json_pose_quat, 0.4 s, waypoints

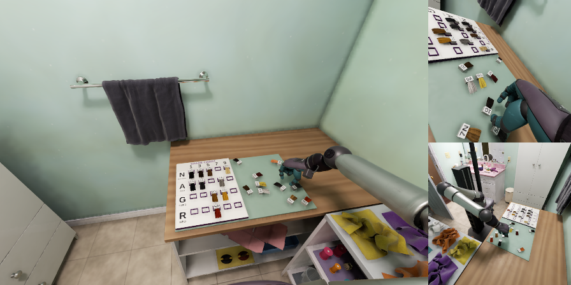R 479 -205 72, -1 1 -100, 86 52 0, 16, tips 15 25 124, 15 69 126, 6 43 74, -10 40 66, -21 39 59. Base. Camera 27 145 640, 79 -6 -61, -7 -100 0
{"arm": {"position": [0.479, -0.205, 0.072], "rotation": [0.004, -0.491, -0.871, -0.002], "gripper": 0.016, "thumb": [0.015, 0.025, 0.124], "index": [0.015, 0.069, 0.126], "middle": [0.006, 0.043, 0.074], "ring": [-0.010, 0.040, 0.066], "little": [-0.021, 0.039, 0.059]}, "base": [0.000, 0.000, 0.000]}

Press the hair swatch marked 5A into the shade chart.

{"arm": {"position": [0.481, -0.259, 0.061], "rotation": [0.001, -0.583, -0.812, -0.002], "index": [0.015, 0.068, 0.126], "ring": [-0.010, 0.041, 0.065]}}
